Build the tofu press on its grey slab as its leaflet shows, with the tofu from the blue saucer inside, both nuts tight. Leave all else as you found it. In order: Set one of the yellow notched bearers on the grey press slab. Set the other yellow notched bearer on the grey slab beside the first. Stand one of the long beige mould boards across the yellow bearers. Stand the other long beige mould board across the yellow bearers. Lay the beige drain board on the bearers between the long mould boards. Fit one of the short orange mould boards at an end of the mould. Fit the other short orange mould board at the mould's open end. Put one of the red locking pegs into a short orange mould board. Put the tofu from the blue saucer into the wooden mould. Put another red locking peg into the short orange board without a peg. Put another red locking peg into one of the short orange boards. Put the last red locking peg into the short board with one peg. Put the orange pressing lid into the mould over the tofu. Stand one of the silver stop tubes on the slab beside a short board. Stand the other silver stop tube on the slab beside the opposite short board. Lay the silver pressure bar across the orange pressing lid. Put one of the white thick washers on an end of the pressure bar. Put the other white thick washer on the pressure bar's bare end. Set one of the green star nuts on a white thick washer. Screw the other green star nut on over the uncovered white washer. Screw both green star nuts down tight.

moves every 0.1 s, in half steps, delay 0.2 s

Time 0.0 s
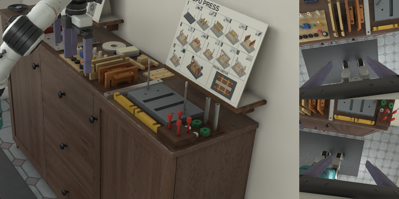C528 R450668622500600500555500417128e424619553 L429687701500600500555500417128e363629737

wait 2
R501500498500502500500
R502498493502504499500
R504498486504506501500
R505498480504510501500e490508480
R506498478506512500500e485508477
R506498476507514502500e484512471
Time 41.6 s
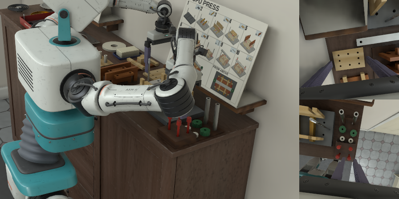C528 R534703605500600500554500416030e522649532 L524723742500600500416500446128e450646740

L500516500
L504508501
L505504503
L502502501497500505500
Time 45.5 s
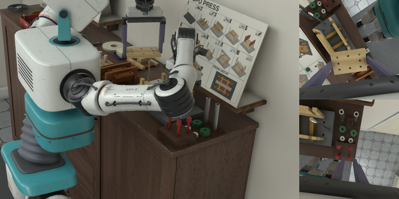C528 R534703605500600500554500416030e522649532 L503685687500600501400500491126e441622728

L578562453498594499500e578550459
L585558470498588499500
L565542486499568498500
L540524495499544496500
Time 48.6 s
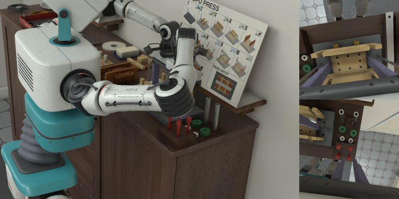C528 R534703605500600500554500416030e522649532 L526721670500600500445500584128e469645718

L499482502
L499476502
L492448502
L481418505500500500460
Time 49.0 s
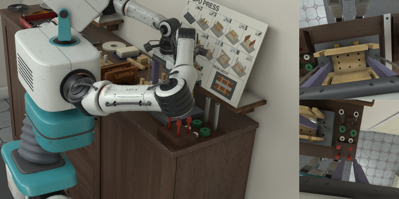C528 R534703605500600500554500416030e522649532 L526717670500600500446500584128e468643718

L457410516500500500460
L431420528500500500460
L415446545
L406472557501500502460e421478568
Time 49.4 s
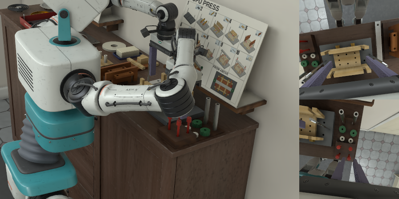C528 R534703605500600500554500416030e522649532 L521702672500600500446500584128e463636720

L405496568501500502460e414494572
L411514577501500502460e413512574
L422528586499500502471
L432538592
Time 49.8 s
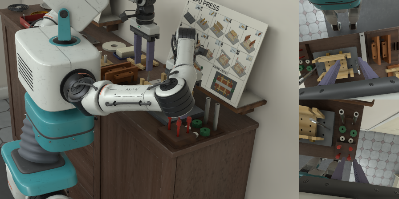C528 R534703605500600500554500416030e522649532 L502695684501600500446501584057e446631734

L443546595
L457546591
L474536570
L488524545
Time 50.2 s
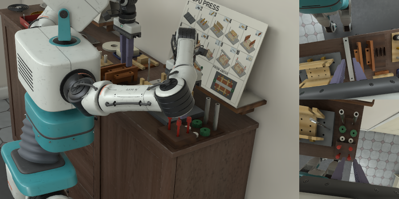C528 R534703605500600500554500416030e522649532 L487702703501600499446501584028e427640749

L496512522
hold
hold
L500500500
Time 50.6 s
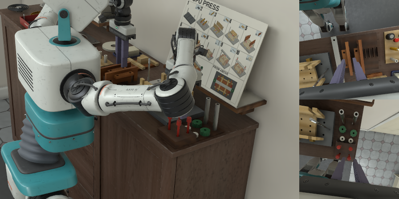C528 R534703605500600500554500416030e522649532 L483708714501600499446501584028e419646754

L500502500
L500514500
L500528500e502502499
L500534500502500499500
L502532499
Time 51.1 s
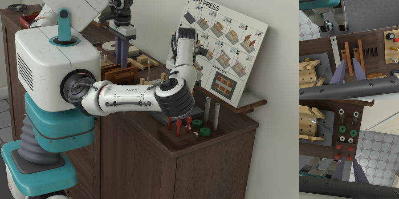C528 R534703605500600500554500416030e522649532 L483709714500600500446500584028e419646754

L499522498500500500500
hold
hold
L500500500500500500472
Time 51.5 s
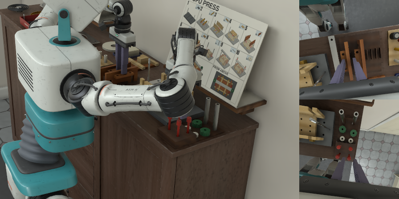C528 R534703605500600500554500416030e522649532 L483715714500600500446500584028e419648754

hold
hold
hold
hold
hold
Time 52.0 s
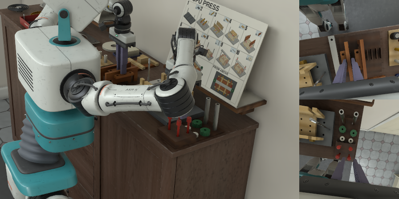C528 R534703605500600500554500416030e522649532 L483716714500600500445500584011e419648754

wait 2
L500478500
L499454496
L497432474
L497420445
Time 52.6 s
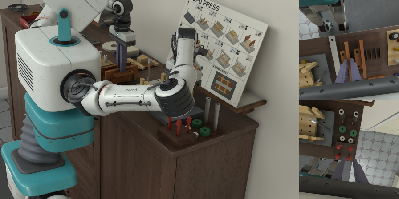C528 R534703605500600500554500416030e522649532 L483712714500600500445500584011e419647754

L504428418
L513446399e557442453
L526464391e569444441
L541472393
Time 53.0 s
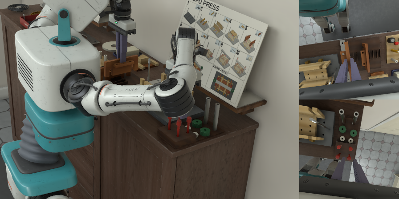C528 R534703605500600500554500416030e522649532 L483697700500600501445500584011e424639749

L556480397
L569488404
L582494415
L593496424
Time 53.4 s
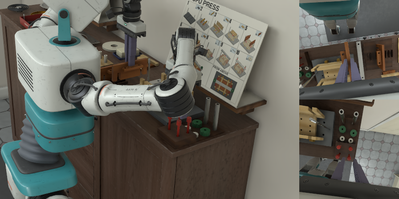C528 R534703605500600500554500416030e522649532 L493692677500600501446499584011e441628735

L600498435
L607500445
L611502459
L608504472
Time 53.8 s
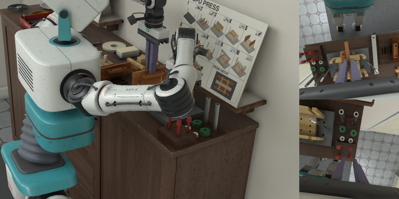C528 R534703605500600500554500416030e522649532 L514691661499600501446499584011e459628716

L585504485
L557504495
L529502500
hold
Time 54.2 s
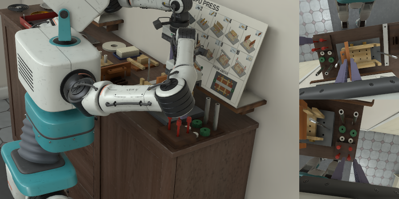C528 R534703605500600500554500416030e522649532 L534691655499600500445500584011e472634698

hold
hold
hold
hold
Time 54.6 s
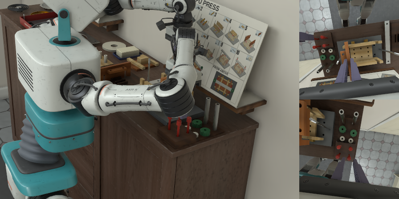C528 R534703605500600500554500416030e522649532 L536691655500600500445500584011e473636695

L501504502
L502510501502498501500
L502512501
L500510500
L500510500
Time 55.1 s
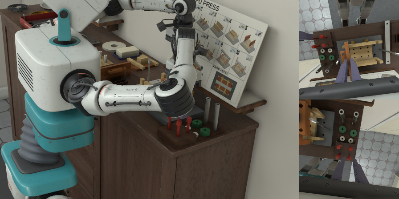C528 R534703605500600500554500416030e522649532 L536693655500600501445499583011e473636695

L501512502
L500520500
L500530500
L500544500
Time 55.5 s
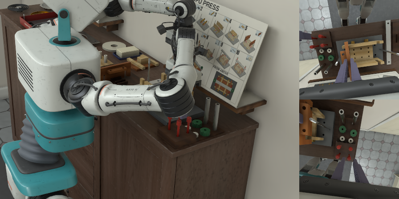C528 R534703605500600500554500416030e522649532 L536695656500600501445499583011e474637695

L500554500
L500550500500502500500
L500538500
L500522500
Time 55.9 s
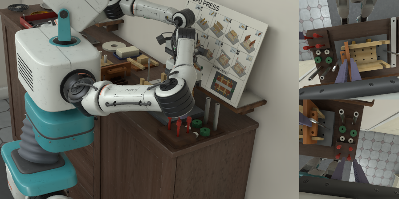C528 R534703605500600500554500416030e522649532 L536706656500600502445498584011e475640698

L498512501500500500514
hold
hold
hold
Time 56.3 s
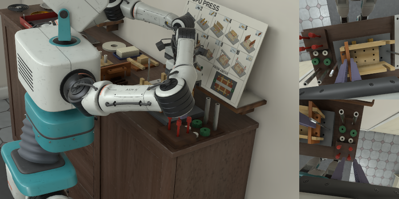C528 R534703605500600500554500416030e522649532 L536710656500600501445499584011e475643699

L500502500
hold
hold
hold
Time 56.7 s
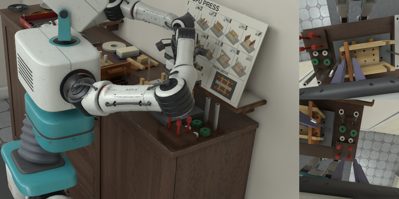C528 R534703605500600500554500416030e522649532 L536710656500600501445499584025e475643699

L500478500
L493456504e489474497
L461454523e470458535
L426466546500500500504
L408480563
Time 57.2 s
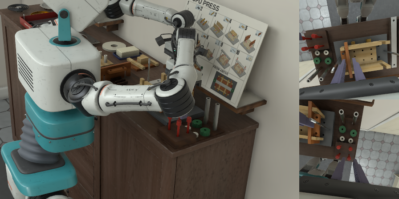C528 R534703605500600500554500416030e522649532 L534704656500600502446499584025e474640699

L403492571
L407502576
L411506581
L414508586499500502500
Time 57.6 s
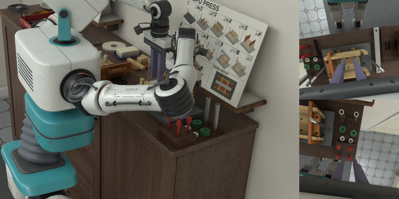C528 R534703605500600500555500416030e522649532 L515701670501600501446499584029e462632718

L417510590
L420512593
L426514598e404524566
L432514600e402530559
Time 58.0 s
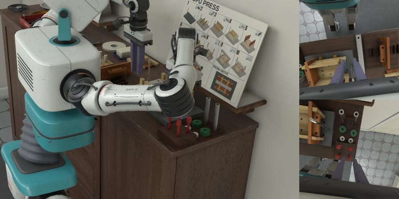C528 R534703605500600500554500416030e522649532 L496703688501600500446500584029e443633737

L437514603e404540552
L444516605e408544542
L454516602501500502500e415544532
L468512580
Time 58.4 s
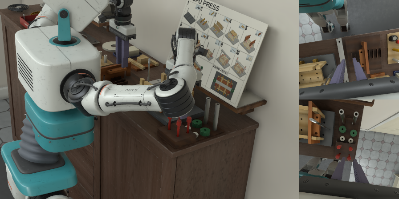C528 R534703605500600500554500416030e522649532 L482705710501600500446500584029e422640751

L482508553
L491504527
hold
hold
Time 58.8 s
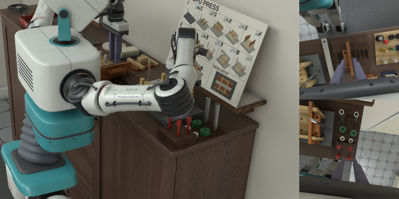C528 R534703605500600500554500416030e522649532 L476708725501600500446501584029e408648755

hold
L500514500
L500530500
L500536500
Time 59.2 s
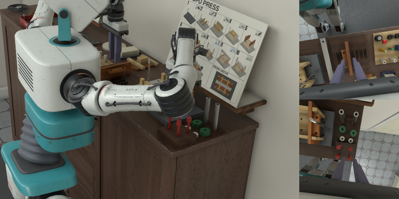C528 R534703605500600500554500416030e522649532 L476708725500600500446500584029e407649756

L500534500
L500520500
L500506500
hold
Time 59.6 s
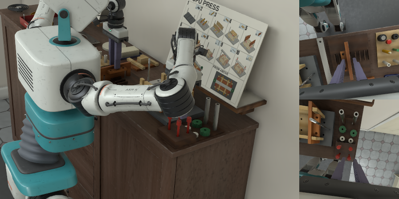C528 R534703605500600500554500416030e522649532 L475715725500600500446500584029e407651756

L500500500499500498471
hold
L500500500500500500500
hold
hold
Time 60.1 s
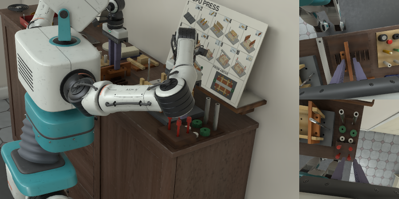C528 R534703605500600500554500416030e522649532 L475716725501600500446500584029e407652756

hold
hold
hold
L500478500
L501454498500508500500
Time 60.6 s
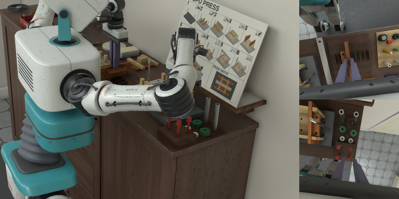C528 R534703605500600500554500416030e522649532 L475716725501600500446500584011e407652756

L503432482500542500500e512470490
L506422463501578502500e525462487
L515420448502596499500e541462482
L523426442500602500500e550462478
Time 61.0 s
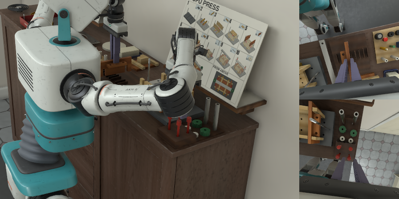C528 R534703605500600500555500416030e522649532 L476707723501600500457500590011e408648755

L528434438501602502500e559464475
L533440439501602502500e565468471
L540448441500602500500e566474469
L546452443498602501500e569480466
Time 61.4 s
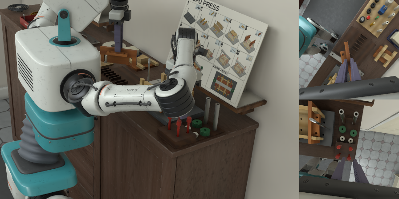C528 R534703605500600500554500416030e522649532 L480690711501600501531499595011e419640751

L551458446498602501500e566476461
L554464449500602500500e557470453
L560472454499602498500e552468450
L563482457499602498500e550474449
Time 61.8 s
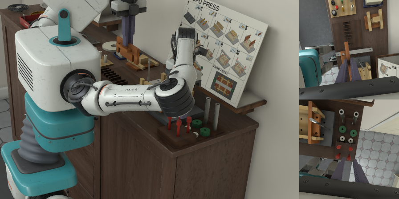C528 R534703605500600500555500416030e522649532 L490679699500600500588500547011e434634743

L568496462499602498500e555488451
L569514466502602499500e561510458
L565542473502598499500e561532473
L557566480499590498500e551546488
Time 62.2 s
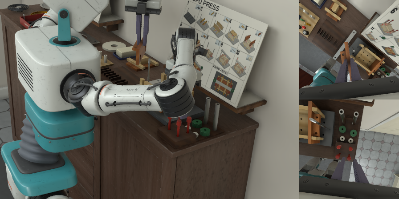C528 R534703605500600500554500416030e522649532 L504675690500600500596500472011e446629732

L537568490499564498500e531540500
L515556496499536498500
L504532499499516498500
hold
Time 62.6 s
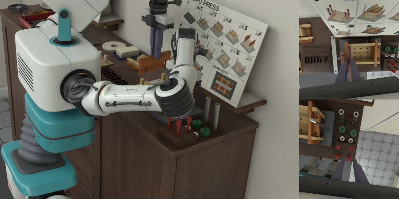C528 R534703605500600500555500416030e522649532 L516687685500600500561500420011e457637728

hold
hold
R502512501 L500504500
R502524501 L502508501499500502500
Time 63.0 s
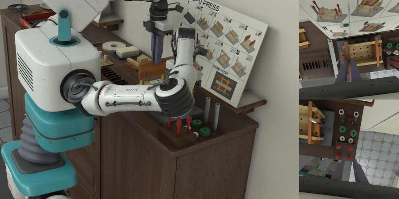C528 R534703605500600500554500416030e522649532 L516691685501600500555500416011e457639729

R502530501 L502512501
R501528502502500499470 L500512500498500501500
R500518500 L500510500
L500510500
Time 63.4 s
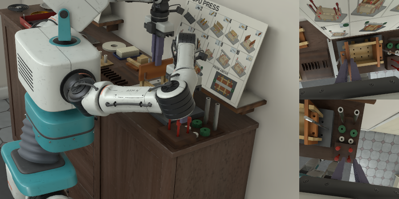C528 R535708606500600500555500416030e523650532 L517693685499600499555500416011e458640730

L500518500
L500530500
L498546501
L498556501
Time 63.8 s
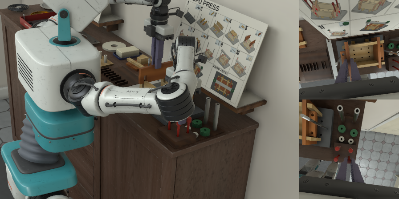C528 R535709605500600500554500416014e523651532 L517697685500600499555499416011e458642731

L500550500
L500536500
L500522500
L500512500500500500514
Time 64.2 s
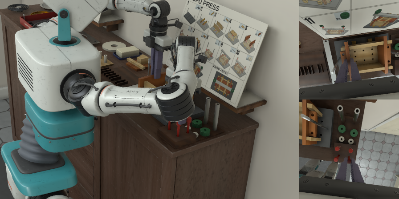C528 R535709606500600500554500416014e523651532 L517708685500600499555499416011e458647733

hold
hold
R500502500
hold
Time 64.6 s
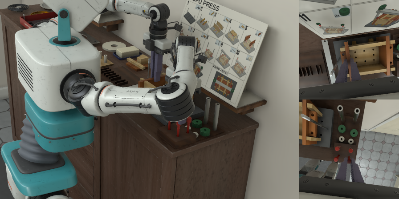C528 R535709605500600500554500416014e523651532 L517710685500600499555499416018e459648733

hold
R500468500 L500478500
R501432504 L500452500500498500500
R501404525e503450534 L498420507501488498500e489458489
R498396551e508434560 L494398516501472498540e480444487
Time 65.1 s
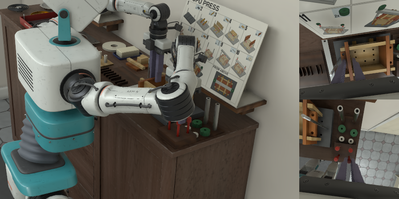C528 R535707606500600501554501416014e523651532 L517708685500600499555499416025e459648733

R494410583e514430587 L490390538501454498540
R495436609e517438605 L484400561501438496540
R496462626e516450618 L477426588502422491537
R494486628e512466617 L470454608502412491500
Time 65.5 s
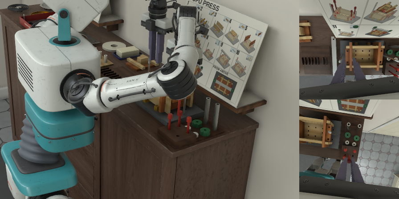C528 R534686616500600500555500416014e524638544 L515688689502600500570499429035e454637731

R494514612501500498500 L466484617500410492500
R497536586 L467506619497410490500
R500538546 L468524617497412488500
R502530514 L468534615497416488500
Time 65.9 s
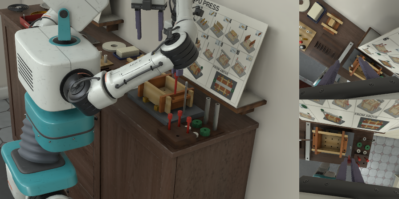C528 R533682642500600499555499416014e527630569 L509677711507600503599493484072e440633739

L467542613497418488500
L467548613495420489500e431532534
R500502500 L469552611492420488500e433532527
L470554608492422486500
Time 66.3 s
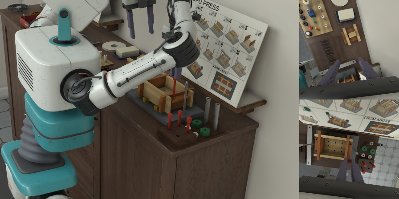C528 R532688648501600500555500416014e528632574 L502683736513599507587485547072e423639750

R500500500 L471558606492424486500
L471562606492424486500
L471564606489422484500
L471566604487420483500
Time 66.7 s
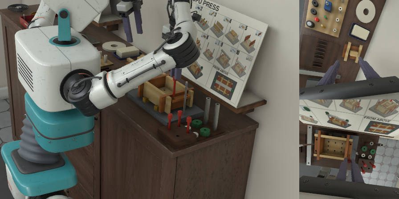C528 R532688648500600500554500416014e528632574 L495696760518598509543483589072e410648755

L471566597487418483500
L475562590487420483500
L482544563489436484500e478518502
L491522534493458490500e485506500
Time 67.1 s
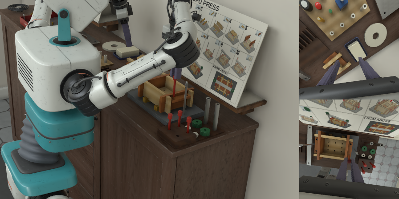C528 R532688648501600500555500416014e528632574 L488710783523596513483491598072e400657758

L497506511496480495500
L501502502499494498500
hold
hold
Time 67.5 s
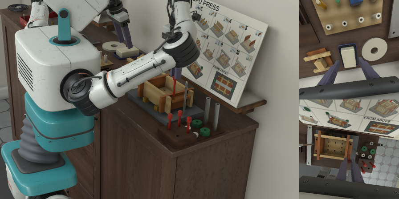C528 R532688648501600500555500416014e528632574 L485716792526595515450500587072e397660758

R500504500 L504516501
R500510500 L509536504
R500512500 L510544507
R500510500 L510540507500500500474
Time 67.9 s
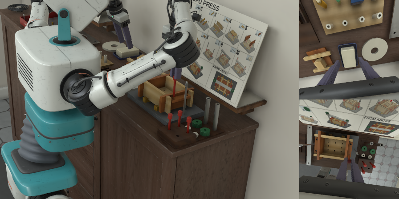C528 R532689648501600500555500416014e528632574 L486718792527595515450500586072e397660758

R500510500 L507524504
R500512500
R500518500
R500526500
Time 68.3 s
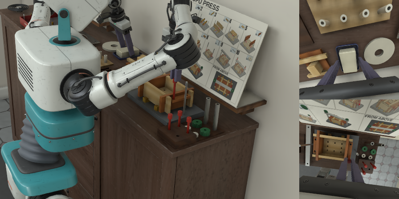C528 R533691648501600500554500416014e529633573 L488726793526595515450500586062e399662758

R500540500
R500550500e506514498
R499546498e506512498
R502534499e506510498
